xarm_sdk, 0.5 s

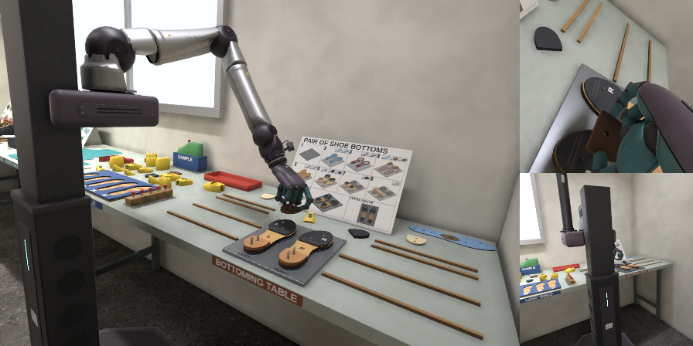R 402 -383 82, 4 1 -100, -6 -100 -1, 32, tips 15 15 108, 16 79 108, 7 45 63, -10 43 56, -22 42 51. Base. Camera -328 -803 378, 78 59 -23, 61 -79 7
arm.set_servo_cartesian([402.4, -383.4, 82.1, -179.2, -2.0, -3.2])
arm.set_gripper_position(282)
arm.move_thumb(15.5, 15.0, 108.2)
arm.move_index(15.9, 78.8, 108.0)
arm.move_middle(6.5, 44.7, 62.6)
arm.move_ring(-10.1, 43.3, 55.7)
arm.move_little(-21.8, 42.0, 50.9)
base.move(0.0, 0.0, 0.0)

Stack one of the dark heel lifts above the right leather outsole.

arm.set_servo_cartesian([293.3, -458.7, 82.5, -179.5, -3.5, 1.4])
arm.set_gripper_position(145)
arm.move_thumb(15.7, 20.8, 107.0)
arm.move_index(16.1, 73.0, 107.1)
arm.move_middle(6.5, 44.8, 62.5)
arm.move_ring(-10.2, 43.6, 55.5)
arm.move_little(-20.9, 41.5, 50.9)
base.move(0.0, -0.1, 0.0)
